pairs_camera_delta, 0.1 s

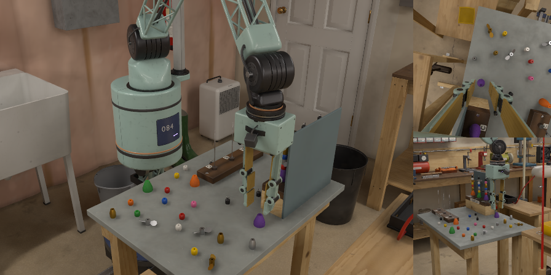R 133 159 1065, -1 90 44, -78 -28 55, 44. Camera 682, 1 -90 -43

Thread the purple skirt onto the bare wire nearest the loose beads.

position x=+2 y=+3 z=+0 rotation rx=-0.6 ry=+0.0 rz=-0.2
